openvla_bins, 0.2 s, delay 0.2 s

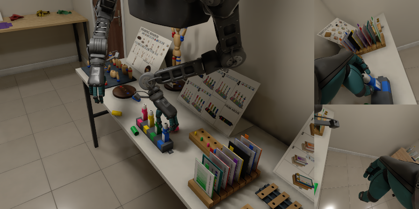R -249 -32 1080, -1 84 55, -5 55 -84, 40, tips 15 19 125, 23 74 125, 6 75 125, -10 40 66. L 37 102 1072, -1 84 55, -84 -31 45, 32, tips 15 -23 124, 24 -70 125, 6 -71 126, -10 -40 66. Base. Camera 1585, 1 -84 -54

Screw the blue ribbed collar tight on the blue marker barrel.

128 128 128 128 128 128 108 128 128 128 128 128 128 128 128 128 128 128 128 128 128 128 128 128 128 48 128 126 128 128 131 128 128 130 128 128 128 128 128 128 128
